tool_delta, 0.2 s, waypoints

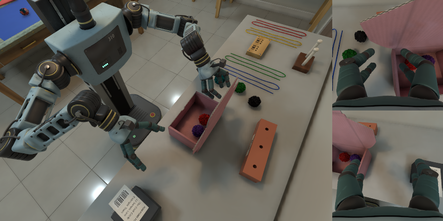R -90 496 164, 68 67 -30, -41 0 -91, 112, tips 19 -66 131, 19 66 131, -19 66 131, -19 -66 131. L 182 555 417, 52 72 -45, -65 0 -76, 53, tips 19 35 131, 19 -35 131, -19 -35 131, -19 36 131. Base. Camera 688, -6 86 51, 100 7 0

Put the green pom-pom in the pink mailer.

R500500500499501499500t500500500i500500500m500500500r500500500 L494392506501501499501t500501500i500500500m500501500r500500500 B500500500
